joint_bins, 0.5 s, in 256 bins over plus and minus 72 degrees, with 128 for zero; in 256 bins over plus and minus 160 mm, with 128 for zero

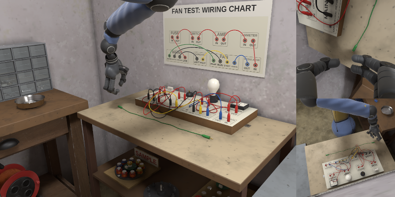R joints 77 25 -100 92 -51 -27 -37, 855 30 114, 38 22 -90, -92 -5 -40, 28, tips 0 -26 159, 15 24 160, -15 24 160. Torso joints 920. Base. Camera -93 -909 496, 75 58 -32, 60 -80 -4

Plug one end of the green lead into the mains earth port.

122 115 136 99 102 150 164 47 128 128 128 128 128 128 128 128 128 128 128 128 128
